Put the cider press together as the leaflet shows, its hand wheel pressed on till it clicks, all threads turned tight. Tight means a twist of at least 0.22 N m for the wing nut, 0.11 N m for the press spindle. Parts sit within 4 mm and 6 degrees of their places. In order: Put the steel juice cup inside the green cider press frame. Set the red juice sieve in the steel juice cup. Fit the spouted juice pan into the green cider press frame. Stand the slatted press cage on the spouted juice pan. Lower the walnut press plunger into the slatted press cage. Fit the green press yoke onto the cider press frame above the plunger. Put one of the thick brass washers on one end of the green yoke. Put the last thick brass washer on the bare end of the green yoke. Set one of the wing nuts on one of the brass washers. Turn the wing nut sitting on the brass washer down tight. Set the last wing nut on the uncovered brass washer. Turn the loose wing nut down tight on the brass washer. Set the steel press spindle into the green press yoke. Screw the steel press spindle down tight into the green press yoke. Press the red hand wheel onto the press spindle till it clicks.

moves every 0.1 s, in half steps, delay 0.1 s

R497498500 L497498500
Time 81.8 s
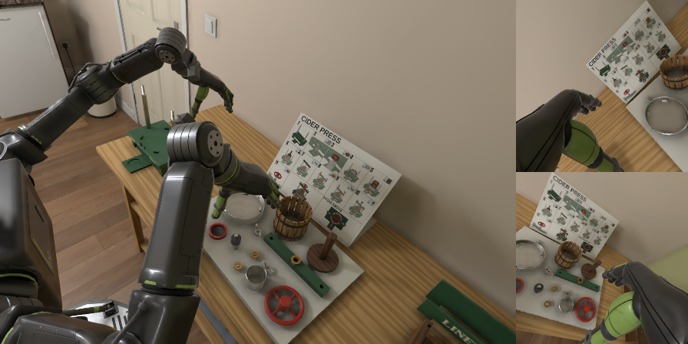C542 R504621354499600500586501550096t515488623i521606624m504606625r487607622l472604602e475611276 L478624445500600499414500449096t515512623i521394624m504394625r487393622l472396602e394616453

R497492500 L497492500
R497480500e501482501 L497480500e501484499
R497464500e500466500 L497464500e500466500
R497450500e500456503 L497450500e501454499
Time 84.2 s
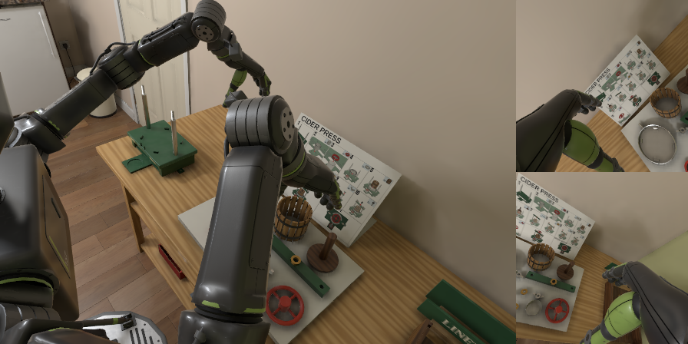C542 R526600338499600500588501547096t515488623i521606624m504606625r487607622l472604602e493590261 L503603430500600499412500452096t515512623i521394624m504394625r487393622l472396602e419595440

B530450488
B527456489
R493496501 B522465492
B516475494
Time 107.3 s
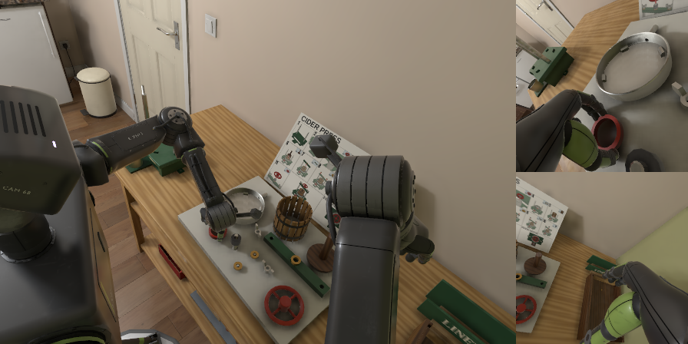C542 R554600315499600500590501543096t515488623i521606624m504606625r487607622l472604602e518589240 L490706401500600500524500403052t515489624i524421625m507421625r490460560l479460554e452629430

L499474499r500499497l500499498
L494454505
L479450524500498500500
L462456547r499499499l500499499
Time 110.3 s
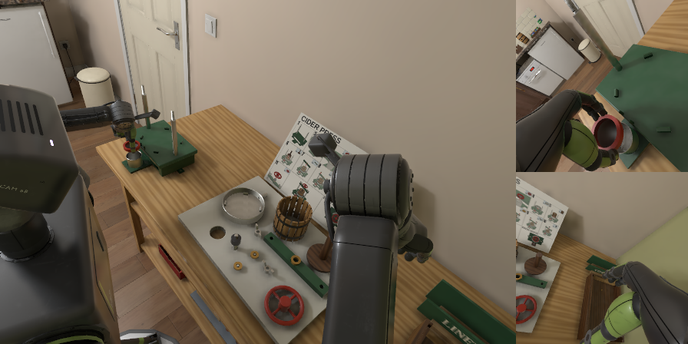C542 R554600315499600499590501543096t515488623i521606624m504606625r487607622l472604602e518589240 L400688479500600500543500410052t515489624i524422625m507421625r490457556l478458551e345637416

hold
hold
hold
L500500497
L500504497
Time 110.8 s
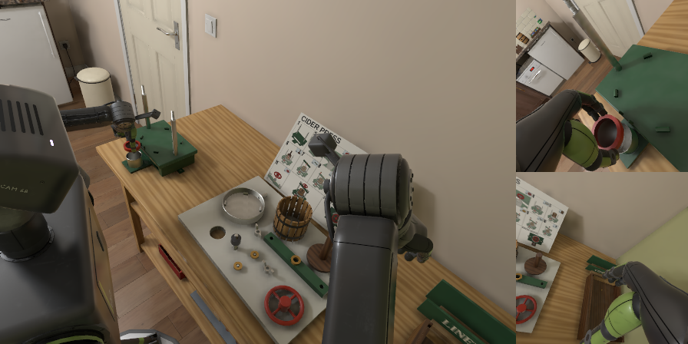C542 R554600315499600499590501543096t515488623i521606624m504606625r487607622l472604602e518589240 L401688479500600500543500410052t516489624i524422625m507421625r490457556l478458551e345637416

L500508497
L500510497499500501500
L501510499
L501508499
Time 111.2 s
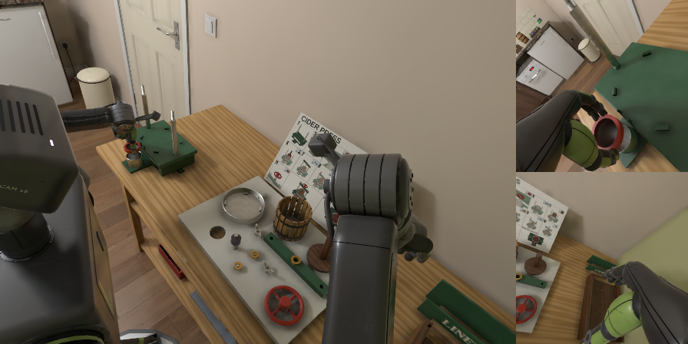C542 R554600315499600499590501543096t515488623i521606624m504606625r487607622l472604602e518589240 L401690478500600500543500410052t516489625i524422625m507421625r490457556l478458551e345637416

L500508500
L499508499
L500508497
L501508499
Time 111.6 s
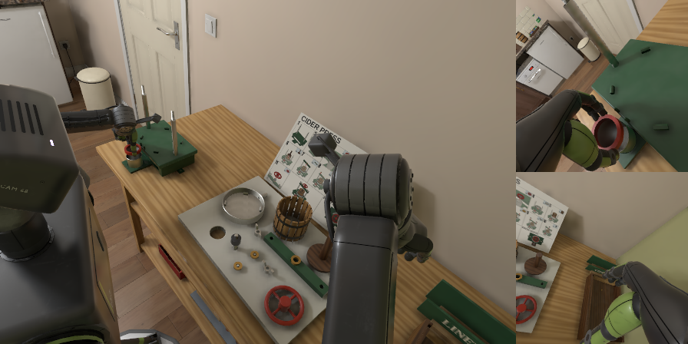C542 R554600315499600499590501543096t515488623i521606624m504606625r487607622l472604602e518589240 L401693479499600499543500410052t516489625i524422625m507421625r490457556l478458551e345637416

L501508499
L500510497
L500510497
L500508497
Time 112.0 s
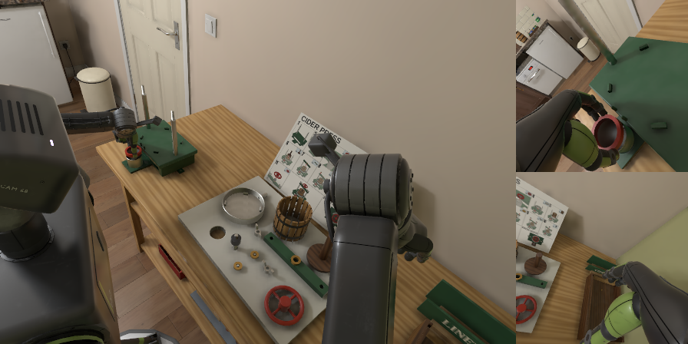C542 R554600315499600499590501543096t515488623i521606624m504606625r487607622l472604602e518589240 L401695479499600499543500410052t516489625i524422625m507421625r490457556l478458551e346637417

L500508497
L500508497
L499508499
L500506500
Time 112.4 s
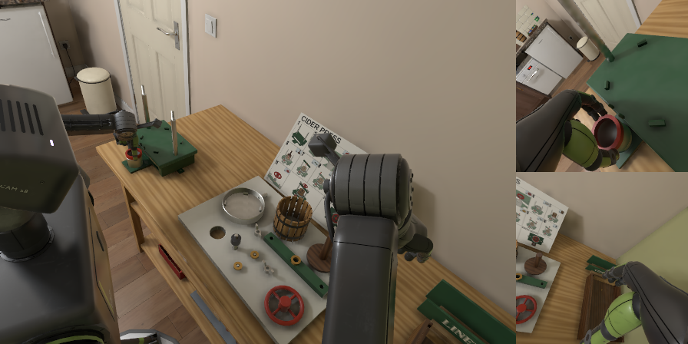C542 R554600315499600499590501543096t515488623i521606624m504606625r487607622l472604602e518589240 L401697479499600499543500410052t516489625i524422625m507421625r490457556l478458551e346637417

L501504499
hold
L500498497
Lt500481498
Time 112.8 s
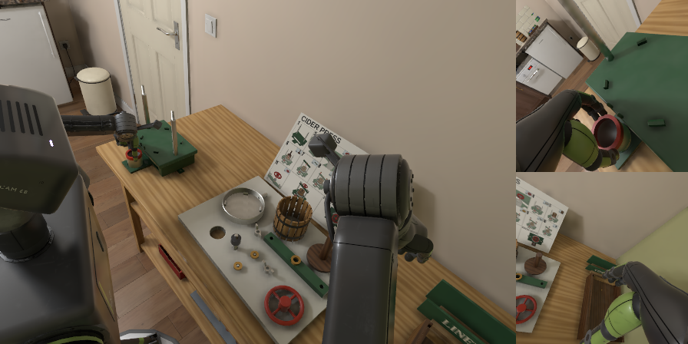C542 R554600315499600500590501543096t515488623i521606624m504606625r487607622l472604602e518589240 L401698479499600500543500410052t516489625i524422625m507421625r490457556l478458551e346637417

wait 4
Lt500485498i499506499m500507498
Lt500495500i500502500m500503500
Lt500501500i500499500m500499500
Lt500503500i500497500m500497500
Lt500505500i500495500m500495500
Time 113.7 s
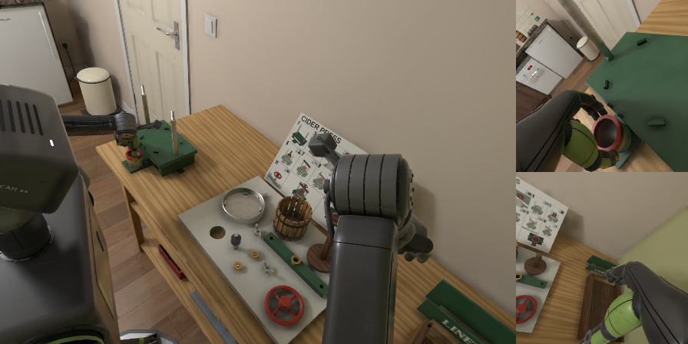C542 R554600315499600499590501543096t515488623i521606624m504606625r487607622l472604602e518589240 L401698479499600500543500410056t515491625i524420625m507420625r490457556l478458551e346637417

Lt500506500i500492500m500492500r500502504l500501502
Lt500502500i500494500m500494500r500501504l501502505
Li500497500m500497500r500502507l500501504
L501494499r500500504
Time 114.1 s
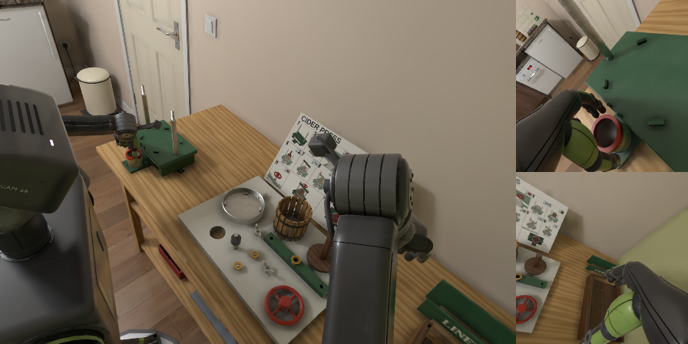C542 R554600315499600499590501543096t515488623i521606624m504606625r487607622l472604602e518589240 L401699479499600499543500410068t515495625i524413625m507412625r490458560l479460555e346637417

L500478497t500499500r500499503l500500502
L500464497r500500502
L499458499r500500502l500500502
L500462497l500500502
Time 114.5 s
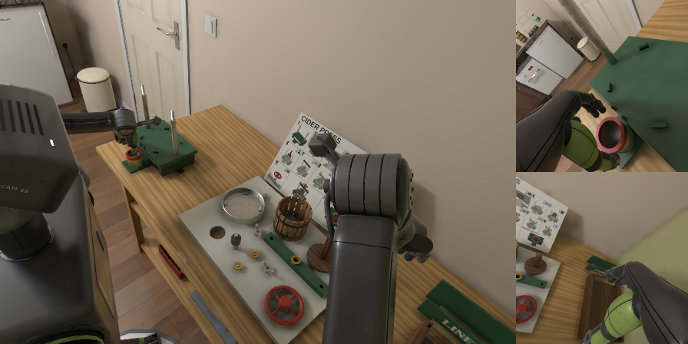C542 R554600315499600499590501543096t515488623i521606624m504606625r487607622l472604602e518589240 L401695479499600500543500410067t515494624i524413625m507412625r490458564l478460557e346636417

L500478497r500501501
L501492499r500501501
Lr500501501l501501501
hold
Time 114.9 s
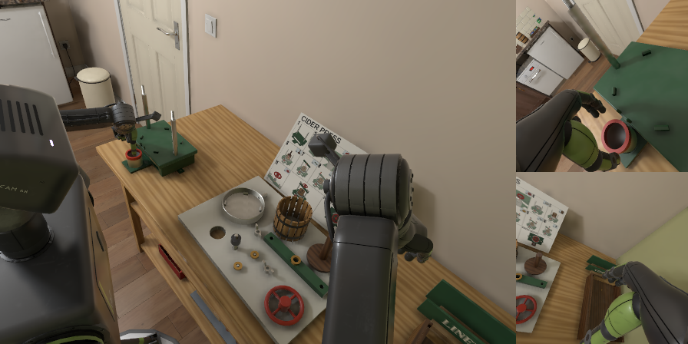C542 R554600315499600499590501543096t515488623i521606624m504606625r487607622l472604602e518589240 L401690479499600500543500410067t515494624i524413625m507412625r490460565l478460559e345636416

hold
Lt500502500i500497500m500499500r500500501
Lt500507501i499491501m499494501r500502512l501501504
Lt500513499i498487500m498488500r498488541l501500525
Lt500515498i497489499m498485499r497454553l497477545
Li498491498m498488499r497436539l491443539
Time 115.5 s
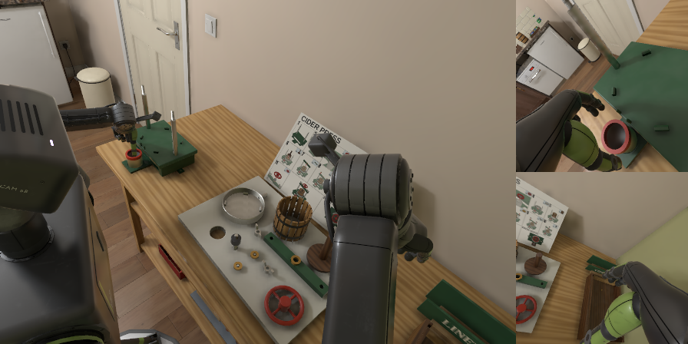C542 R554600315499600499590501543096t515488623i521606624m504606625r487607622l472604602e518589240 L401690479499600499543500410082t515501625i523403626m506406626r490462584l480464568e345636417

Lr499448513l493441517
Lr501478499l497464498
Lm500499500r501491498l500486495
Ll500492496
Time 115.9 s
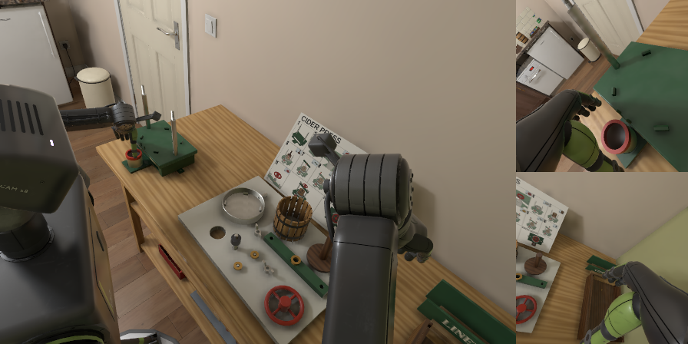C542 R554600315499600499590501543096t515488623i521606624m504606625r487607622l472604602e518589240 L401690479499600499543500410096t515512623i521394624m504394625r487397623l472403606e345636417

hold
hold
hold
hold
hold
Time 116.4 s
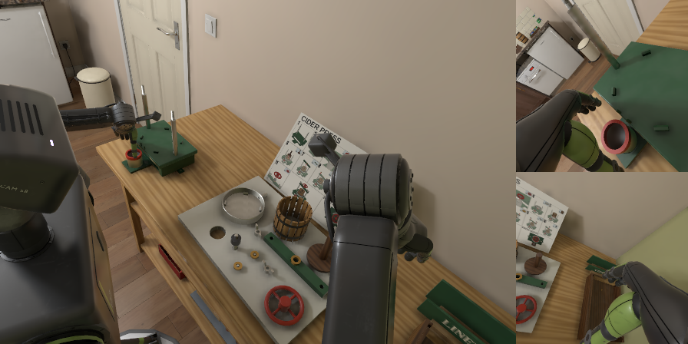C542 R554600315499600499590501543096t515488623i521606624m504606625r487607622l472604602e518589240 L401690479499600499543500410096t515512623i521394624m504394625r488393622l472396602e345636417

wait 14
L508488488499512499500t500488501i500506501m500507500r500507500l500505503
L517480480499526499500t500483501i500512501m500512500r500512500l500509505
L526474472497538500500t500485501i500514501m500512500r500511500l500509504e486508481
L529472466497546500500t500487500i500512500m500512500r500511500l501510504
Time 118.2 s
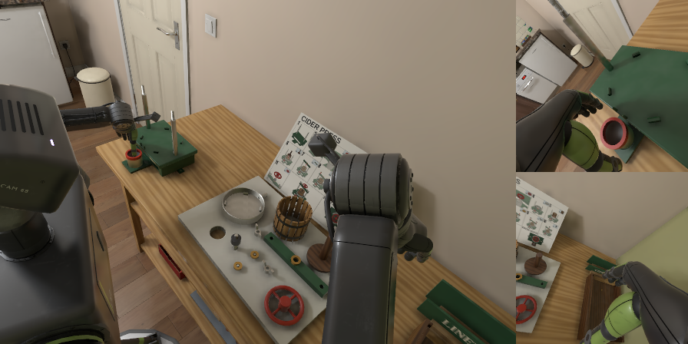C542 R554600315499600499590501543096t515488623i521606624m504606625r487607622l472604602e518589240 L403688476500600498531499405080t515498624i521404625m504403625r488403622l472402606e344636415

L533472465499550499500t500486500i500512500m500512500r500511500l501508503
L532474466497550500500t500487500i500511500m500512500r499511500l500517502
L535476467496550498500t500488500i500512500m500512500r499511500l500514501
L535478467496550498500t500491500i500512500m500512500r500512500l500509499
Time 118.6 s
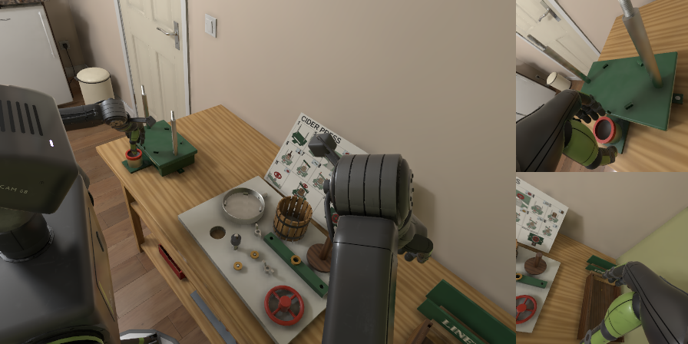C542 R554600315499600499590501543096t515488623i521606624m504606625r487607622l472604602e518589240 L410682469499600496495496400049t515483624i521419625m504418625r487416622l473419610e341636411

L533480468497550500500t500492500i500512500m500512500r500512500l500508499e495502491
L533482468497550500500t500492500i500512500m500512500r500512500l500511500e498504494
L534484469497550500500t500499500i500502500m500501500l500506500e500498500
L536484471496550501500t501492498i500505499m500502499r500506500l500504500e504496507
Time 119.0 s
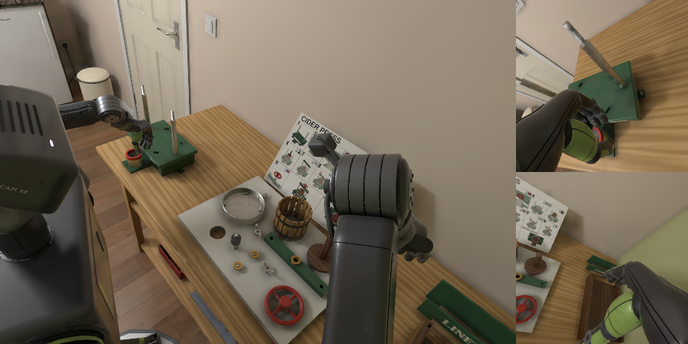C542 R554600315499600499590501543096t515488623i521606624m504606625r487607622l472604602e518589240 L416679463497600495463494407027t515474624i521433626m504432625r487430622l472430609e339636409

L536486471497550503500t500500499i500502500m500501500l500502500e508498512
L536486471499550501500t500494499i500506499m500504500e509496513
L536490471499550501500t501490497i500507498m500505499e512496516
L536490471497550503500t500501501i500501500m500501500e513496521
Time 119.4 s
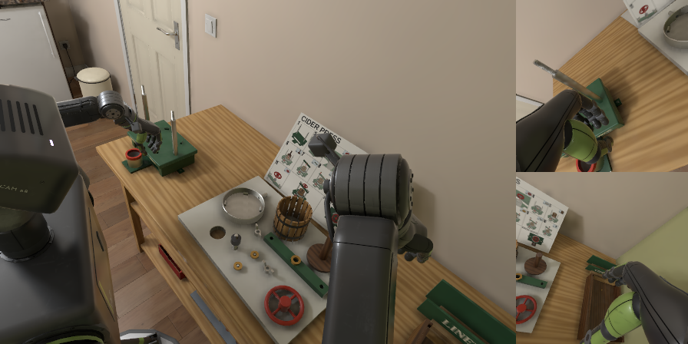C542 R554600315499600499590501543096t515488623i521606624m504606625r487607622l472604602e518589240 L424676457493600495431492428019t515470623i521437625m504434625r487436622l472434609e341635411

L539492471497550503500t500498500i500501500m500501500e517496525
L539494471497550503500t499504502i500498501
L540494473499550501500t500503501i500497501
L539496471499550501500
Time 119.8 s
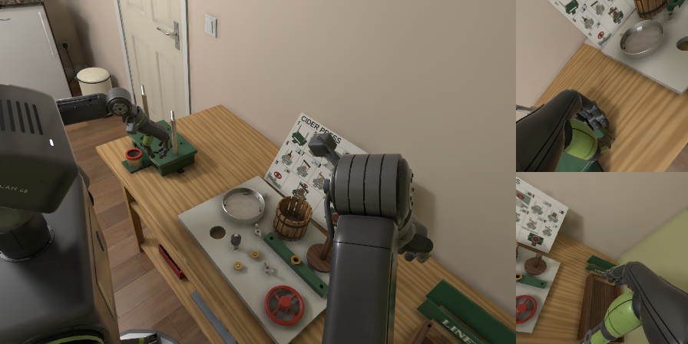C542 R554600315499600499590501543096t515488623i521606624m504606625r487607622l472604602e518589240 L433675450489599496408488462014t515467624i521439625m504436625r487436622l472434609e345634416

L539498471500550503500
L540498473500548503500
L540498473500550503500
L540500473500550503500
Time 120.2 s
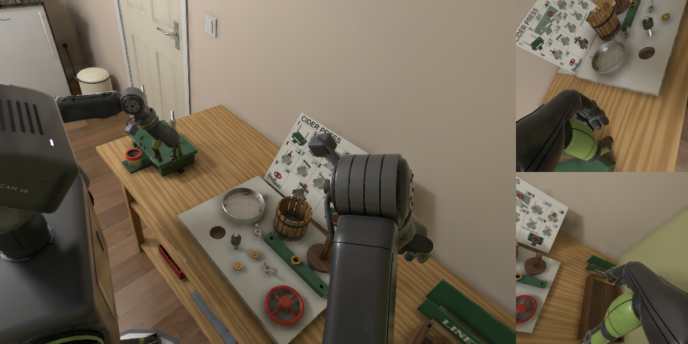C542 R554600315499600499590501543096t515488623i521606624m504606625r487607622l472604602e518589240 L441675445486599500401486498018t515469624i521437626m504437625r487436622l472434609e351631424

L540502473500550503500
L540502473500548503500
L540504473503548503500
L540504473503550503500
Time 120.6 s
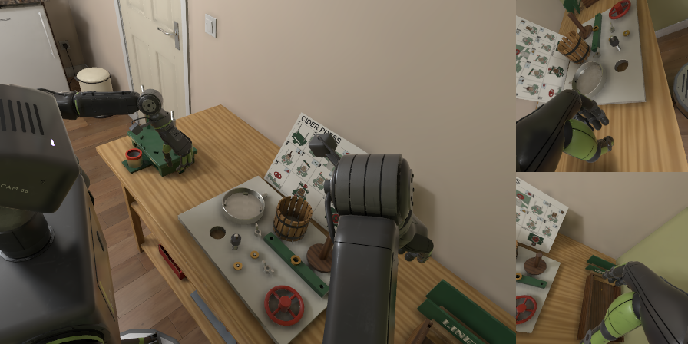C542 R554600315499600499590501543096t515488623i521606624m504606625r487607622l472604602e518589240 L450676439485599506408484534018t515469624i521437626m504437625r487436622l472434609e361628432

L540506473501550501500
L540508473501550501500
L540508473503550503500
L540508473503550503500
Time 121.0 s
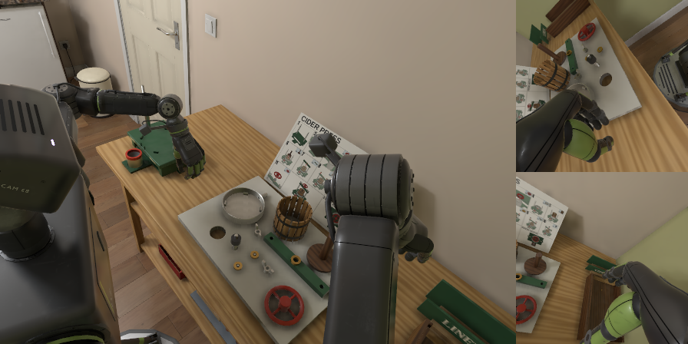C542 R554600315499600499590501543096t515488623i521606624m504606625r487607622l472604602e518589240 L459678434486598513427481566018t515469624i521437626m504437625r487436622l472434609e374625439

L540510475503548500500
L538512474503548500500e567486515
L538514474504550502500e571486514
L538516477504550502500e574490512
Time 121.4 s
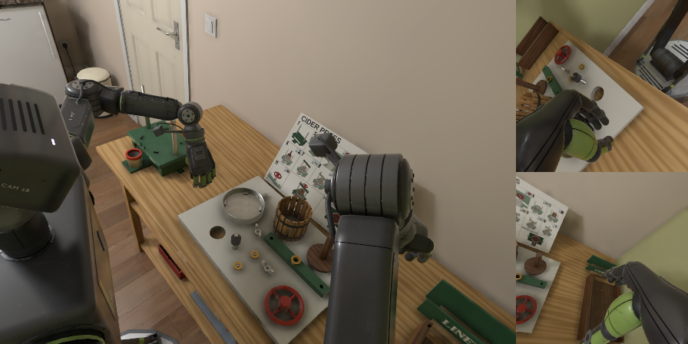C542 R554600315499600499590501543096t515488623i521606624m504606625r487607622l472604602e518589240 L468681429491598519456479587018t515469624i521437626m504437625r487436622l472434609e388623443

L538518477503550500500e570494507
L540518475503548500500e575492503
L538518477503548500500
L538518477503550500500
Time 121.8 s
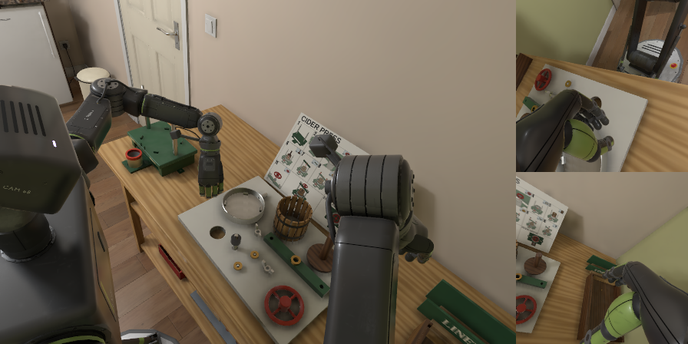C542 R554600315499600499590501543096t515488623i521606624m504606625r487607622l472604602e518590240 L477686424498597524491476597018t515469624i521437626m504437625r487436622l472434609e404621445

L537518478504550499500
L538518480504550499500
L538518480504550499500
L537518481504548499500
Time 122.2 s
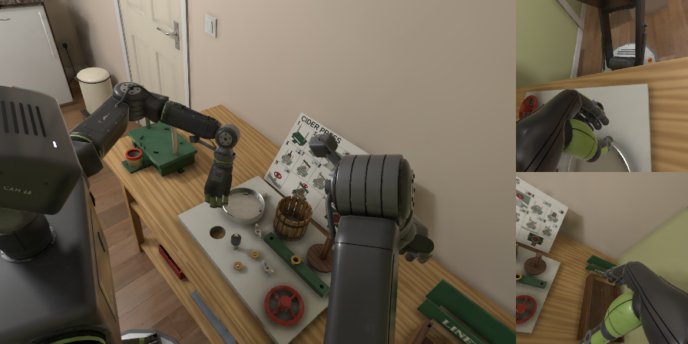C542 R554600315499600499590501543096t515488623i521606624m504606625r487607622l472604602e518590240 L486690420507597525528474592018t515469624i521437626m504437625r487436622l472434609e419621444

L535518479503548497500
L532516482503548497500e556502482
L526514487503540497500
L519510491501528499500
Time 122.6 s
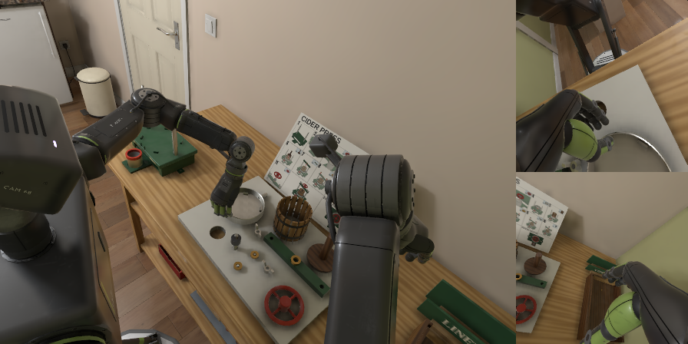C542 R554600315499600499590501543096t515488623i521606624m504606625r487607622l472604602e518589240 L493694416516596523555472579018t515469624i521437626m504437625r487436622l472434609e432623440

L509506492500514500500
hold
L497496500501500499500
hold
